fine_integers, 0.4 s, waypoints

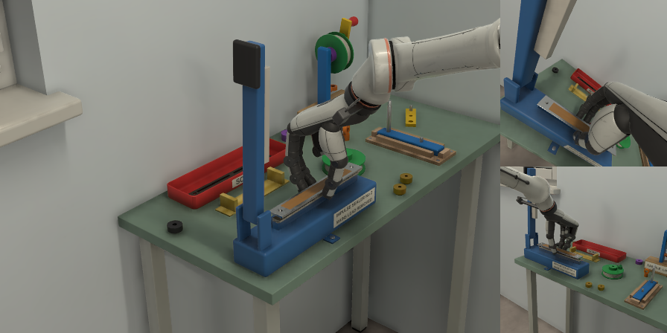R 511 -229 89, 0 0 -100, 96 -28 0, 26, tips 21 41 176, 34 89 178, 9 89 178, -14 61 79, -31 60 72. Camera 23 1018 831, 40 -79 -46, -90 -43 -4
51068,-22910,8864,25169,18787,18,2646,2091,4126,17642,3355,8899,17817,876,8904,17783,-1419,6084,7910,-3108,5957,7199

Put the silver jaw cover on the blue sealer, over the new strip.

51120,-22974,8290,25173,18823,-103,1175,2302,6159,17084,3168,7890,17518,866,7840,17387,-1475,6067,7918,-3049,5950,7207
